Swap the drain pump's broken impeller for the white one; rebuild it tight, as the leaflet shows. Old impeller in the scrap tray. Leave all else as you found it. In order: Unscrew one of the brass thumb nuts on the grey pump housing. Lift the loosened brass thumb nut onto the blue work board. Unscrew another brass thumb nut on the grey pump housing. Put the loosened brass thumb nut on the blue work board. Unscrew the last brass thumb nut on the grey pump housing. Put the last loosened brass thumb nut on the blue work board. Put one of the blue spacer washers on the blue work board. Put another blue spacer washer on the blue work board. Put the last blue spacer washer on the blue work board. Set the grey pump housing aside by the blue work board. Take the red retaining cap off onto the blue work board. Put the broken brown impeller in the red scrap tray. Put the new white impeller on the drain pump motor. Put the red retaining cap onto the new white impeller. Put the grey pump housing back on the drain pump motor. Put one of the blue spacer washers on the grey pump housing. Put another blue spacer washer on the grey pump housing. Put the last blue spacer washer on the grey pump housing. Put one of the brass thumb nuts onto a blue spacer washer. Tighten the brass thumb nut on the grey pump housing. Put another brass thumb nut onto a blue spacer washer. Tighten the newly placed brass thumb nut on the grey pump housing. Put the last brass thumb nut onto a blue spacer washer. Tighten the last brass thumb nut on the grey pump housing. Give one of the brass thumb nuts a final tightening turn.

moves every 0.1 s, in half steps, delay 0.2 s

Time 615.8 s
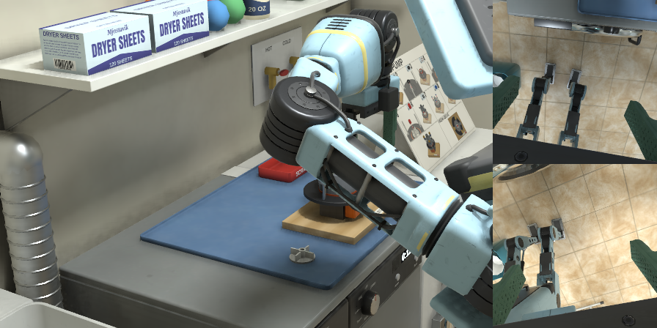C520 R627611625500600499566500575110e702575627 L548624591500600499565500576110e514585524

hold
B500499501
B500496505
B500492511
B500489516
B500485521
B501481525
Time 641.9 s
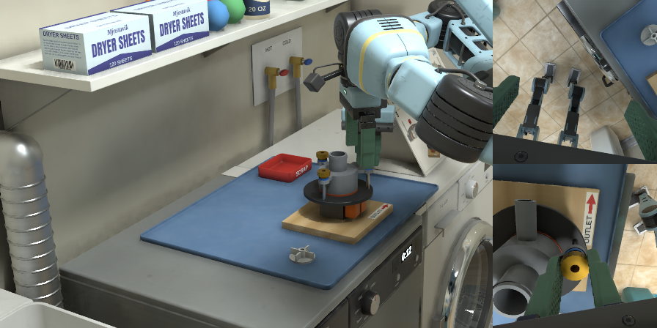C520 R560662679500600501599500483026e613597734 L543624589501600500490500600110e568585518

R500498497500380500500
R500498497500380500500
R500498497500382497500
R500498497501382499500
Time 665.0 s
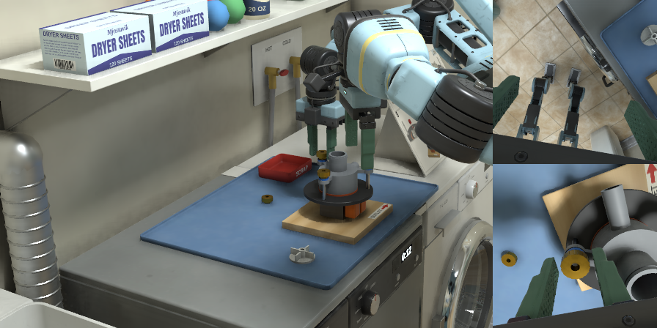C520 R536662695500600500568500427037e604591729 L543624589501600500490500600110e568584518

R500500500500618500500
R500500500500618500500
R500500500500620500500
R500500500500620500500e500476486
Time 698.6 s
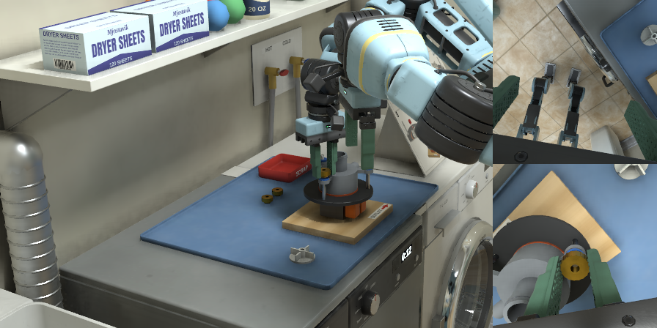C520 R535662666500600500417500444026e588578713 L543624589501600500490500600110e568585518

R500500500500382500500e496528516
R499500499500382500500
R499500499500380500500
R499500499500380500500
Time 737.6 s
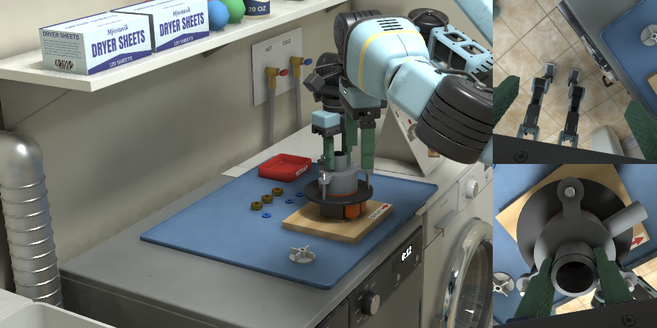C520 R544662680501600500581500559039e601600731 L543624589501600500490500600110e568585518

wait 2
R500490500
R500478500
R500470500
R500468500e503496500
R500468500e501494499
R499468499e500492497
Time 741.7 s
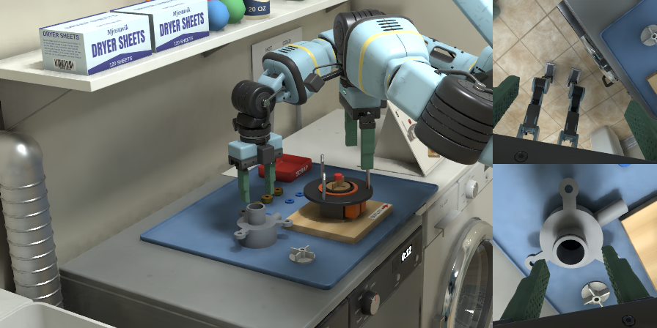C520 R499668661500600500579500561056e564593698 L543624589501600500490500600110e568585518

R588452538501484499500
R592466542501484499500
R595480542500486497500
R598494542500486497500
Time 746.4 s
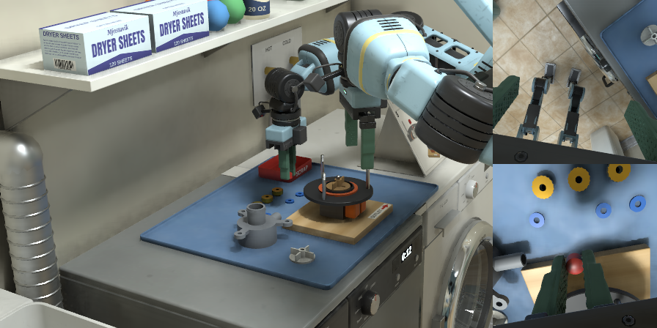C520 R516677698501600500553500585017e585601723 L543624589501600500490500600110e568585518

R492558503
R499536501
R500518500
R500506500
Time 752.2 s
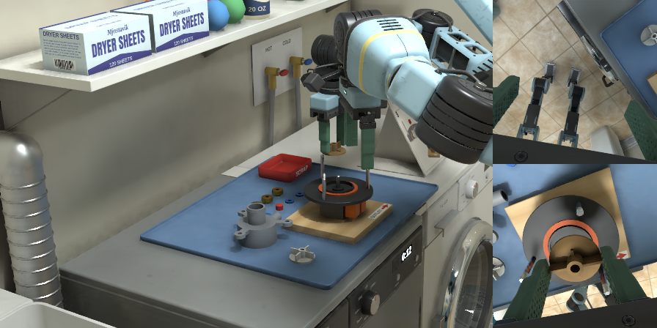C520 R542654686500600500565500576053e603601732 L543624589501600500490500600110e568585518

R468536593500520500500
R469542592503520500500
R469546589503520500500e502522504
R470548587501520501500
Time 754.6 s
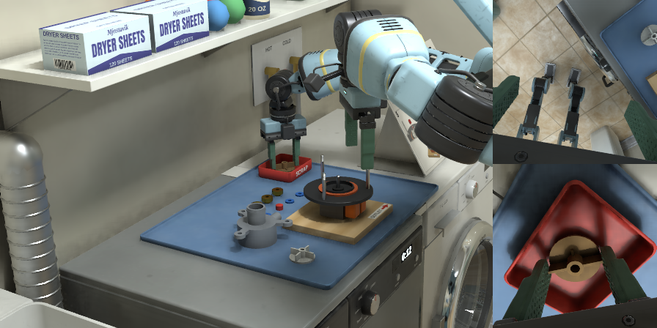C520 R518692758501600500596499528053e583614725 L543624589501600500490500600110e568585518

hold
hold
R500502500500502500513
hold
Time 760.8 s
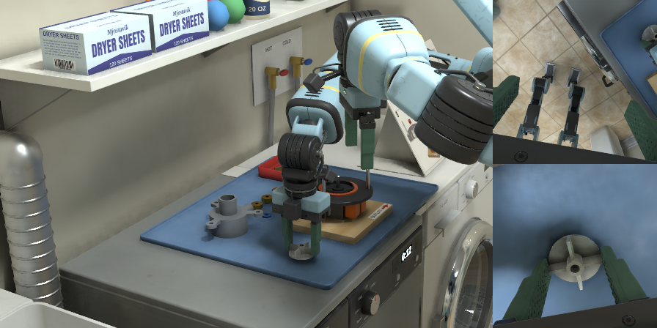C520 R520690637500600500582500443053e559602694 L543624589501600500490500600110e568585518

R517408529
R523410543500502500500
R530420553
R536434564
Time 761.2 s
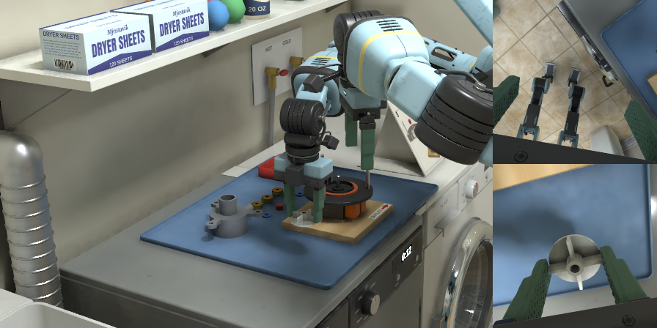C520 R522672641500600500582500443053e565594700 L543624589501600500490500600110e568585518

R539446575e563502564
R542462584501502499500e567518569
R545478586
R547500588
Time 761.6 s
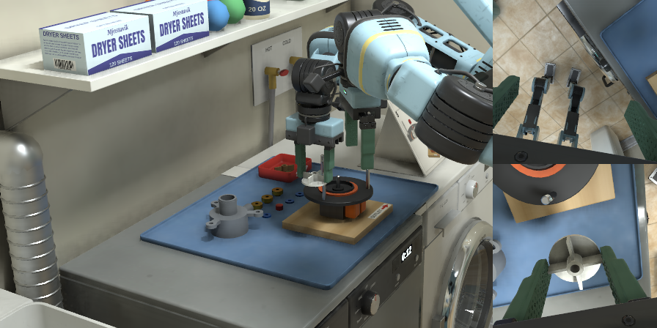C520 R530657654499600500582500443053e578591713 L543624589501600500490500600110e568585518

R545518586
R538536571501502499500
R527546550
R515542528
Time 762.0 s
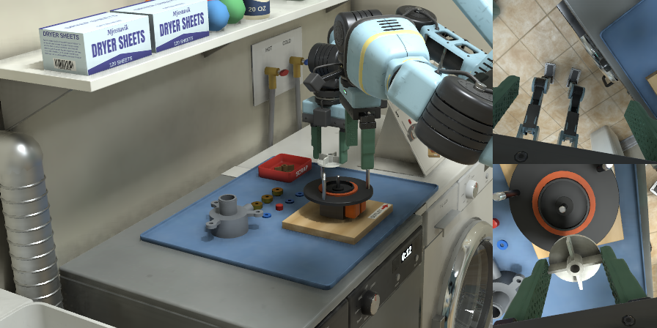C520 R538655670500600500581500442053e594599728 L543624589501600500490500600110e568585518

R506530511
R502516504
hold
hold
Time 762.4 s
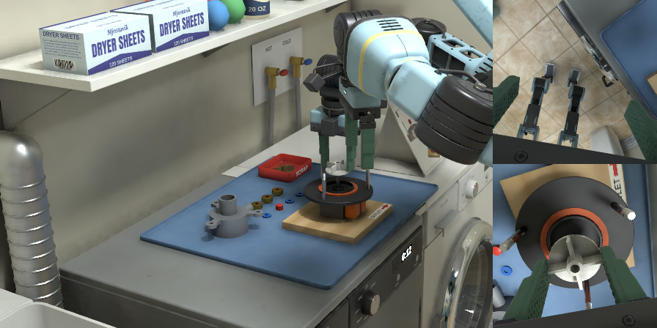C520 R544664680500600500581500441053e600606732 L543624589501600500490500600110e568585518

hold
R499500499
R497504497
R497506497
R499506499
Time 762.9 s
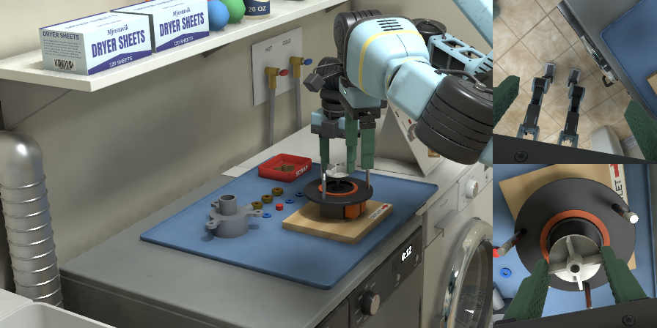C520 R544665680500600500581500441053e600606732 L543624589501600500490500600110e568585518

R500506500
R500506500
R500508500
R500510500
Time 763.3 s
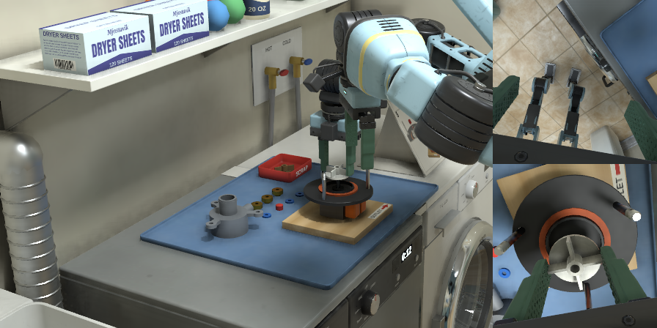C520 R543666680500600500581500441053e599606732 L543624589501600500490500600110e568585518

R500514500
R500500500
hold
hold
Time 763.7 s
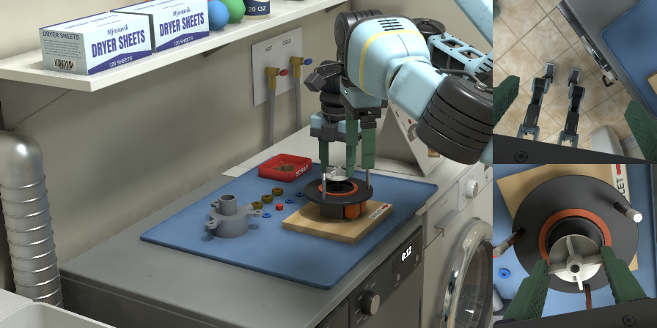C520 R543667680500600501581501441053e599606732 L543624589500600500490500600110e568585518

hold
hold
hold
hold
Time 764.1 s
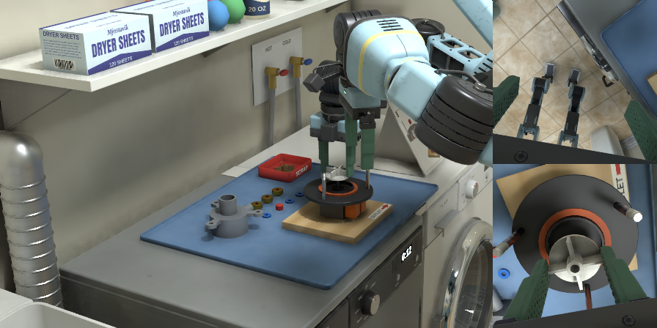C520 R543666680500600500581500441053e599606732 L543624589501600500490500600110e568585518

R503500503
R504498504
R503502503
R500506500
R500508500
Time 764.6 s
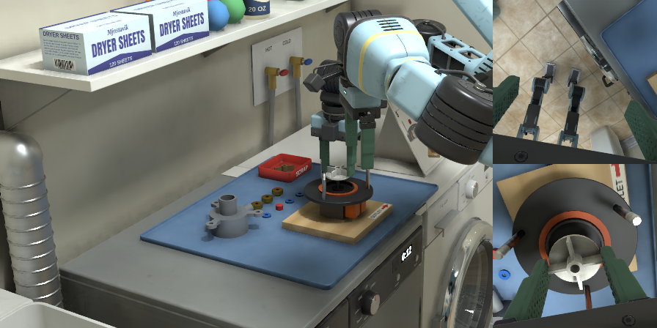C520 R544666680500600500581500441053e600606732 L543624589501600500490500600110e568585518

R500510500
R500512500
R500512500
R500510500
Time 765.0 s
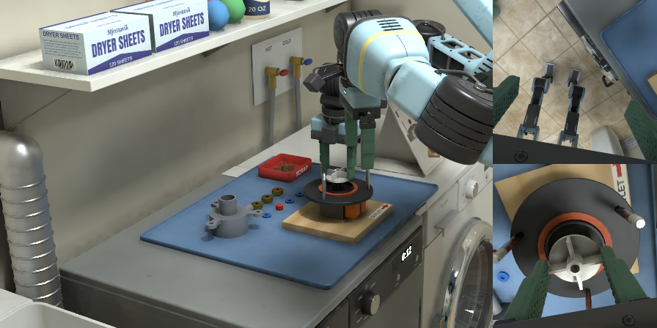C520 R544668680500600500581500441053e600607732 L543624589501600500490500600110e568585518

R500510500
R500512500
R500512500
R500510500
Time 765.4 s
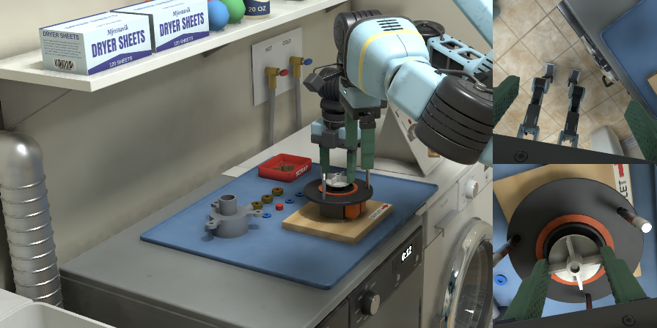C520 R544670680500600500581500441053e600607732 L543624589501600500490500600110e568585518

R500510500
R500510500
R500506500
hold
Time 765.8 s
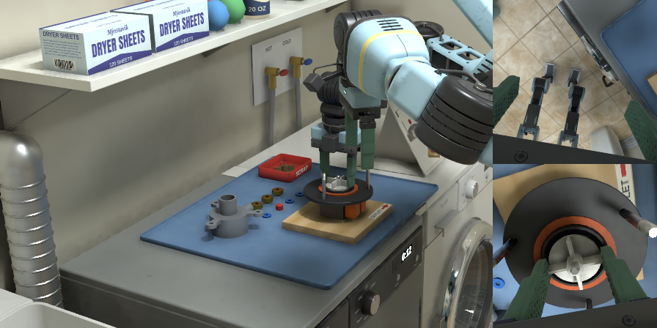C520 R544673680500600500581500441053e599608732 L543624589501600500490500600110e568585518

R500502500
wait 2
R500502500500500500515
hold
R500502500
hold
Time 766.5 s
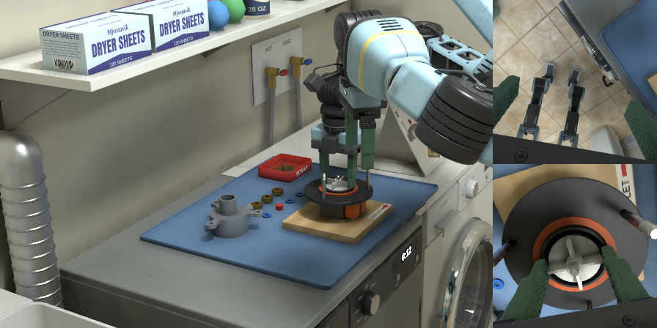C520 R544674680500600500581500441062e599608732 L543624589501600500490500600110e568585518

R500496500
R500482500
R499470501500498500500
R493462504500492500500
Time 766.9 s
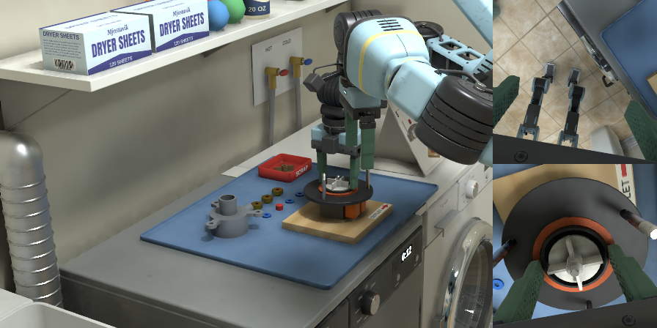C520 R544674680500600500581500441068e599608732 L543624589501600500490500600110e568585518

R482462510500486500500
R457476525500478500500
R435494540500474500464
R422512548499472499500
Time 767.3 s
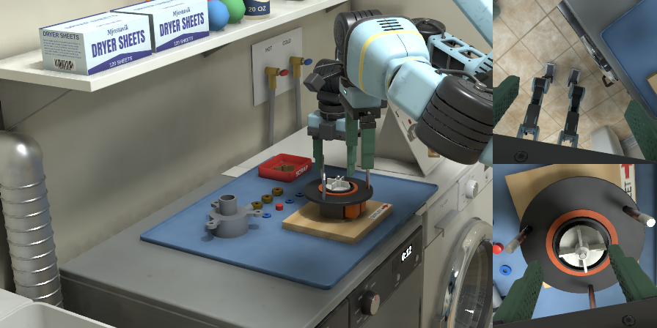C520 R542666682500600500584500446068e600606732 L543624589501600500490500600110e568585518

R418526549500470500500e457498479
R419540548501470501500
R425552545501470501500
R438562537499470501500
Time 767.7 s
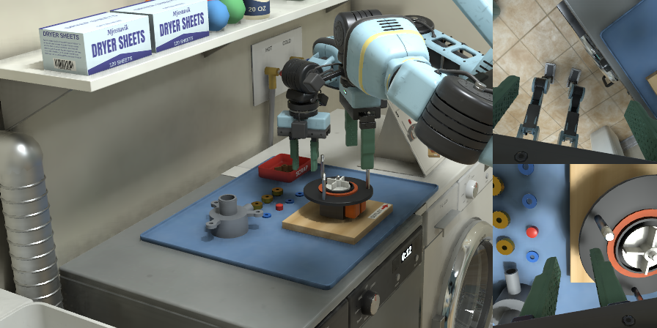C520 R524669693501600500595499468032e593603728 L543624589501600500490500600110e568585518

R453568527499470501500
R472558518501472501500
R489540506501476501500
R499520501
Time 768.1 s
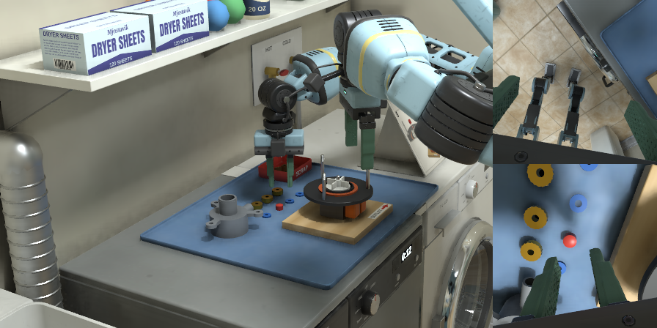C520 R513681699501600499599499487032e583606723 L543624589501600500490500600110e568585518

hold
R500500500
hold
R500502500
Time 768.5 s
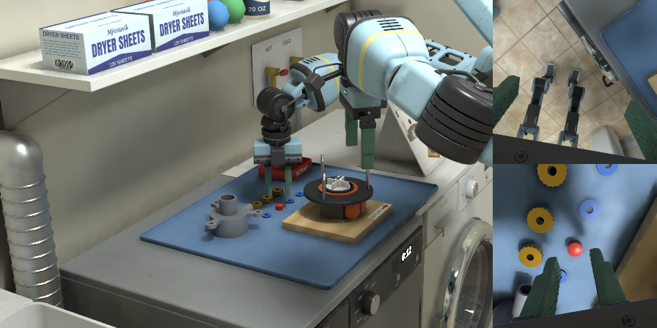C520 R511686700500600500600500498032e581607722 L543624589501600500490500600110e568585518

R500514500
R500526500
R500536500
R500540500
R500530500499498501500
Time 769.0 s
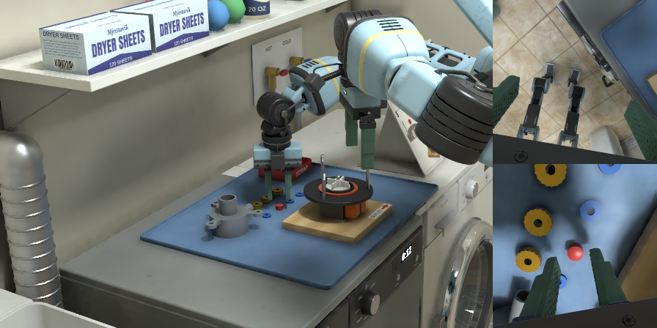C520 R511690700500600500600500498032e580608721 L543624589501600500490500600110e568585518

R500516500
R500508500500500500500
hold
hold
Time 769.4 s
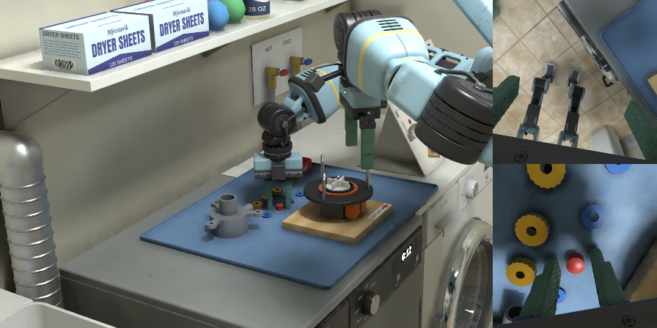C520 R511695701500600500600500498032e579610721 L543624589501600500490500600110e568585518

R500500500500500500468
hold
hold
hold
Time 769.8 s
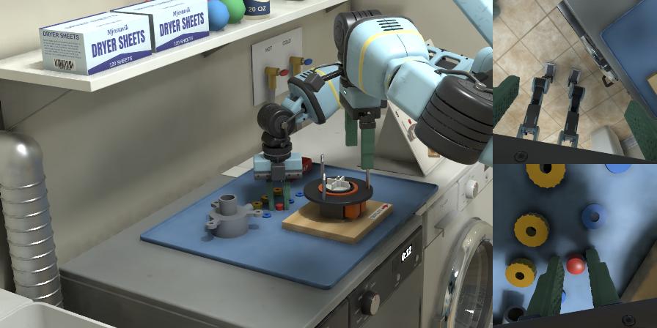C520 R511696700500600500600500498018e579610721 L543624589501600500490500600110e568585518

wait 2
R501484501500496500500e507500507
R503466500500492500500e512496508
R506440497500486500500
R511420494500482500500
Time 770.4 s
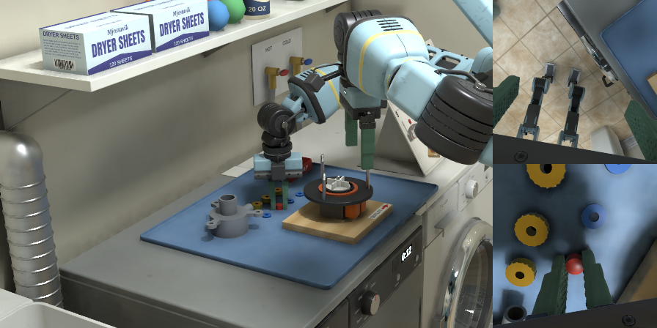C520 R511694701500600500600500499017e580610721 L543624589501600500490500600110e568585518

R519410488500480500500
R531408482501478499500
R539410476501476499500
R550418470500476500500e537488519
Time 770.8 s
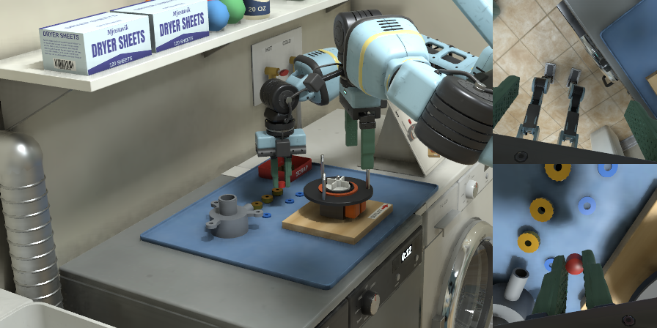C520 R514678699499600500599501512017e585605724 L543624589501600500490500600110e568585518

R561430464499476499500e536500520
R571446459500476497500
R574474457500476497500
R572504455500476497500
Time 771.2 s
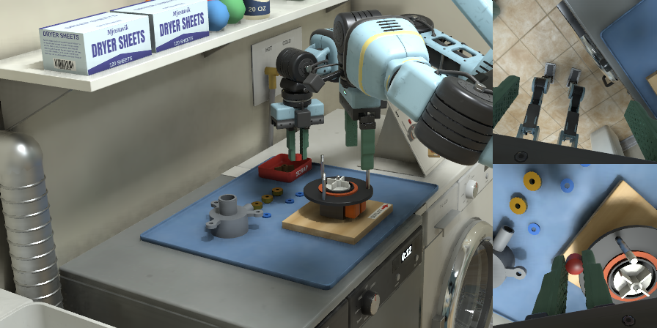C520 R524661693499600500595501530017e593603728 L543624589501600500490500600110e568585518

R562530460500476497500
R549546469500478500500
R532542481500480500500
R518530490499480499500
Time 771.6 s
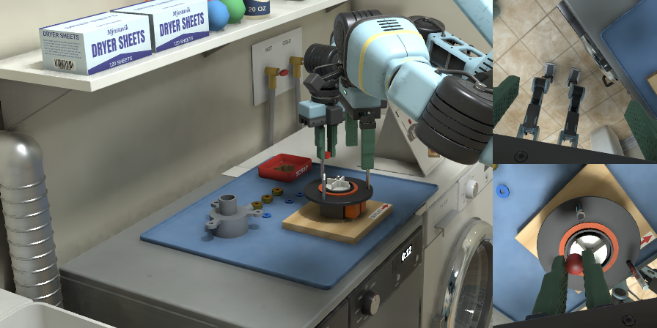C520 R539659683500600500588500547017e599605731 L543624589501600500490500600110e568585518

R507516496
hold
hold
hold
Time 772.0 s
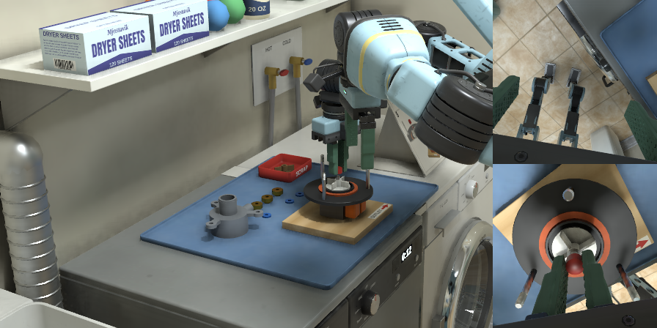C520 R544666681500600500582500558017e600607732 L543624589501600500490500600110e568585518

R500500500
R500504500
R500506500
R500506500
R500506500
R500508500
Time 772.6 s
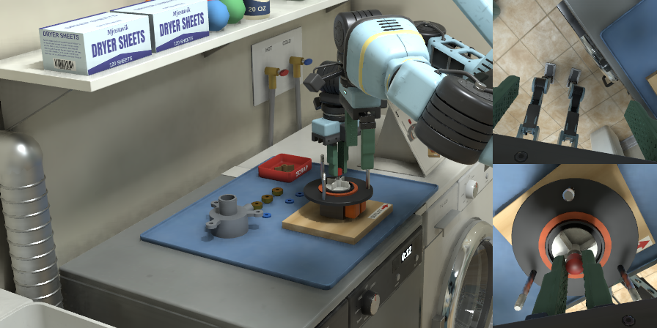C520 R544667680500600500582500558017e600607732 L543624589501600500490500600110e568585518

R500508500
R500510500
R500512500
R500512500
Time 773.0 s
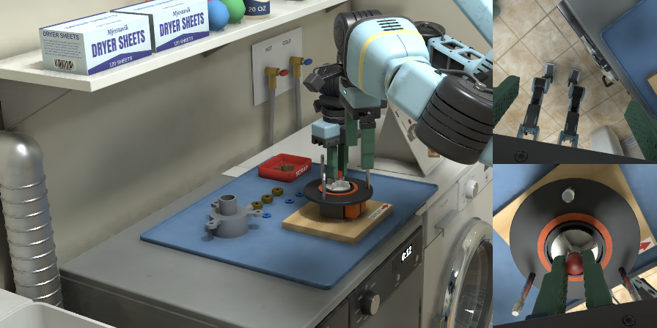C520 R544669680500600500582500558017e600608732 L543624589501600500490500600110e568585518

R500510500
R500514500
hold
hold
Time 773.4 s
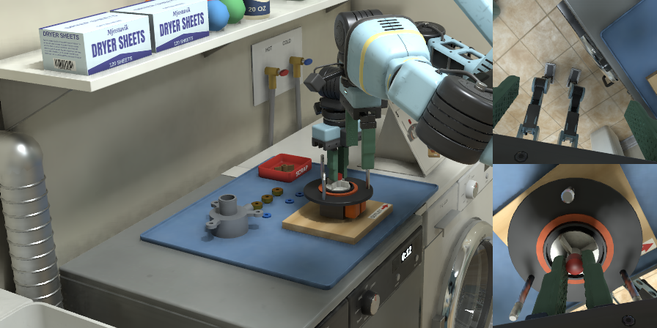C520 R544670680500600500582500558017e600608732 L543624589501600500490500600110e568585518

hold
R500508500
R500504500
R500502500
R500500500
hold
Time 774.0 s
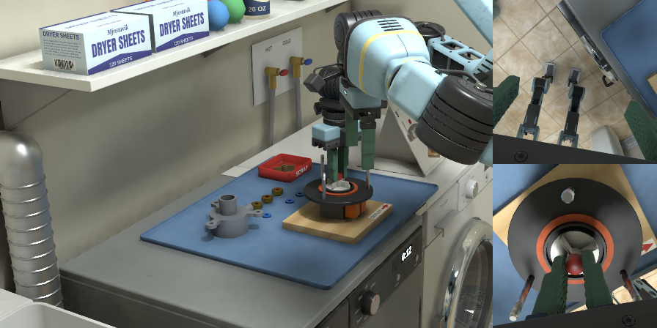C520 R544670680500600500582500558017e600608732 L543624589501600500490500600110e568585518

hold
R500500500500498500515
hold
hold
hold
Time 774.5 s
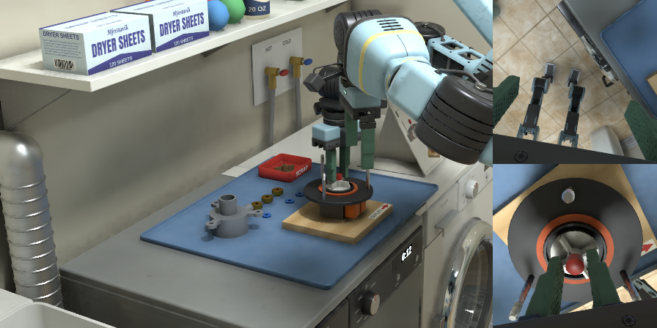C520 R544670680500600500581500558031e600608732 L543624589501600500490500600110e568585518

R500492500
R500478500
R490470499
R476472497
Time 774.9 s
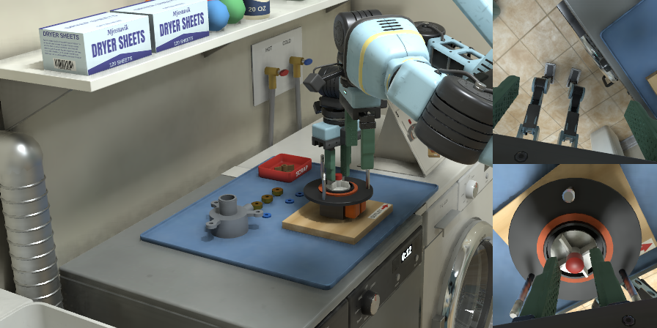C520 R544669680500600500581500558032e600608732 L543624589501600500490500600110e568585518

R453480494
R425490493e445474468
R406502489500500500524
R399510488
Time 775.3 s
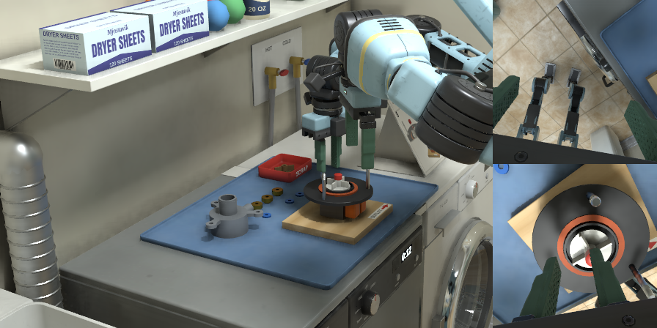C520 R536663680500600500581500558032e596603730 L543624589501600500490500600110e568585518

R398512489
R398514489
R398518489
R398520489500498503500e430516434
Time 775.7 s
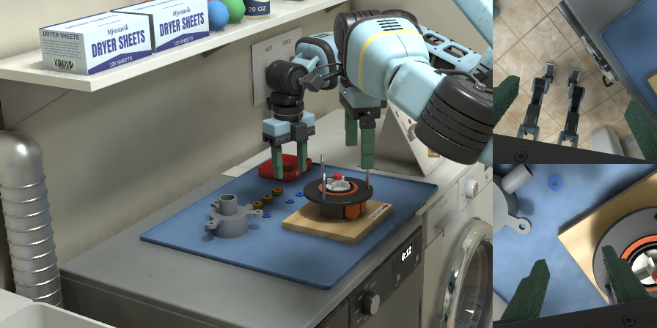C520 R514665677501600500581499558056e581598719 L543624589501600500490500600110e568585518

R402520490e433524431
R408520490e435526426
R423516491e447528434
R446512493500498500500
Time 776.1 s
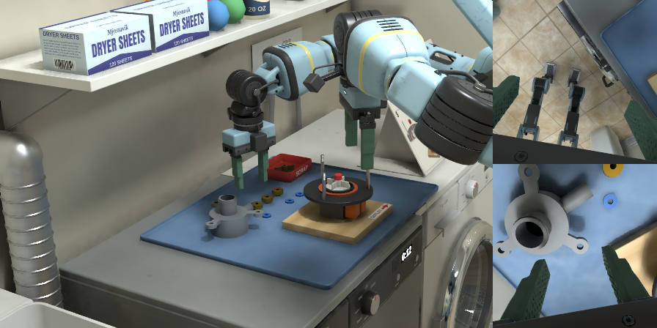C520 R493669675500600500581500559056e565601704 L543624589501600500490500600110e568585518

R469510498
R486502500
hold
hold
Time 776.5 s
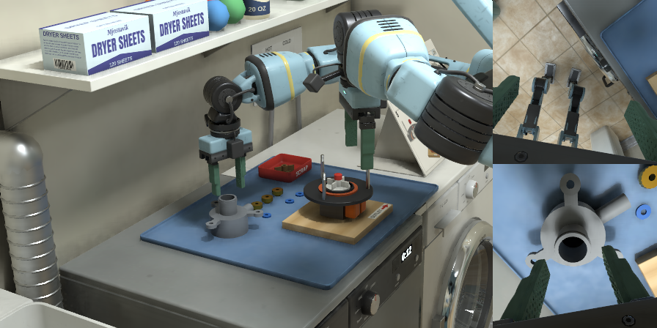C520 R483672674501600500580499560056e557606692 L543624589501600500490500600110e568585518

hold
R497514503
R494530503500502500500
R496544502
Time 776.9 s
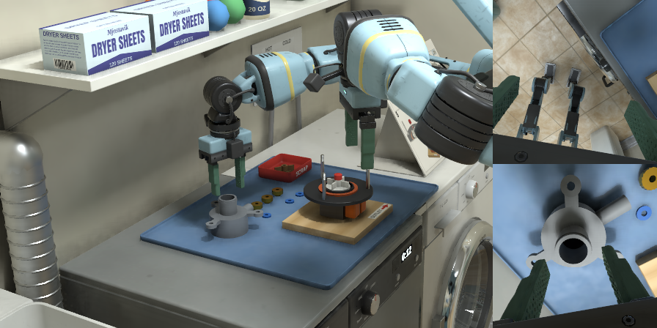C520 R482672674500600500580500560056e556606692 L543624589501600500490500600110e568585518

R499548501
R500538500
R500522500
R500508500
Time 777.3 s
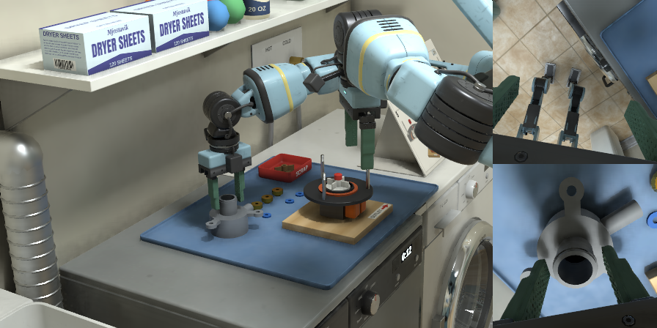C520 R482680675501600500581500559056e555610691 L543624589501600500490500600110e568585518

hold
hold
R500500500500502500460
R500500500500502500460
R500500500500500500460
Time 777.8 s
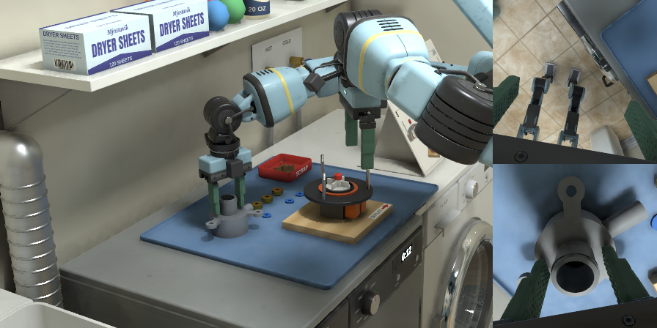C520 R482683675501600500581500559056e555611691 L543624589501600500490500600110e568585518

R500500500500500500461
hold
hold
R504486498
R513470495
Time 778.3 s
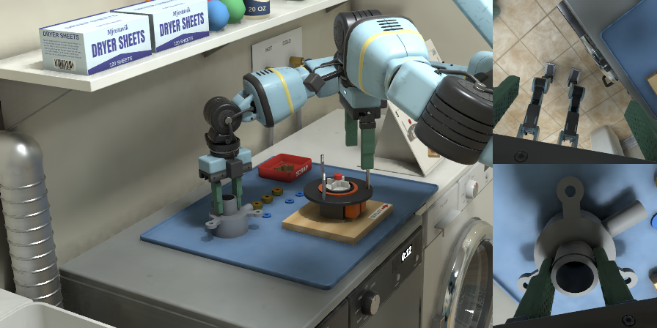C520 R482683675501600500581500558039e555611691 L543624589501600500490500600110e568585518

R529450489
R550438484
R565428487e547452555
R572428491500500500500
